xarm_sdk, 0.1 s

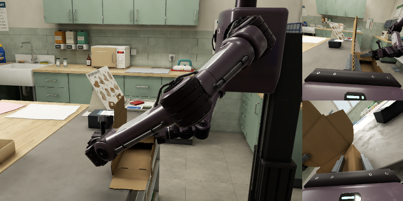R 437 -93 53, 98 13 -18, 1 -85 -53, 50. L 499 85 141, 3 -100 -7, -100 -3 0, 3. Base. Camera 241 996 517, 13 -96 -26, -99 -14 2
right.set_servo_cartesian([437.4, -92.9, 52.5, -108.8, -56.1, -66.8])
right.set_gripper_position(386)
left.set_servo_cartesian([499.2, 85.1, 141.3, 176.7, -85.9, -85.1])
left.set_gripper_position(20)
base.move(0.0, 0.0, 0.0)

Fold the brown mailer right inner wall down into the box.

right.set_servo_cartesian([439.6, -92.7, 51.6, -111.5, -57.3, -63.8])
right.set_gripper_position(340)
left.set_servo_cartesian([491.7, 84.2, 136.6, 167.3, -85.5, -76.8])
left.set_gripper_position(0)
base.move(0.0, 0.1, 0.0)
